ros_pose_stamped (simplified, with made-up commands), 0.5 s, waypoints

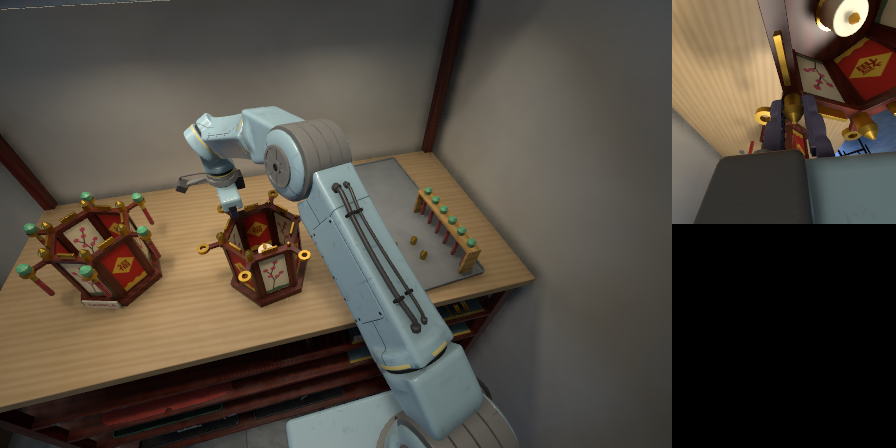R 654 265 197, 0 0 -100, -98 -18 0, 19. Base. Camera 18 164 747, 67 -18 -72, -25 -97 0
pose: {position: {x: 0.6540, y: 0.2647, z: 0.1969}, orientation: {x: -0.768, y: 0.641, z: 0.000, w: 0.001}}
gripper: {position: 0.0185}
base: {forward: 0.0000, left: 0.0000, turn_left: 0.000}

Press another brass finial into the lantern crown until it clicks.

pose: {position: {x: 0.6538, y: 0.2639, z: 0.1989}, orientation: {x: -0.768, y: 0.641, z: 0.000, w: -0.001}}
gripper: {position: 0.0335}
base: {forward: 0.0000, left: 0.0006, turn_left: 0.000}
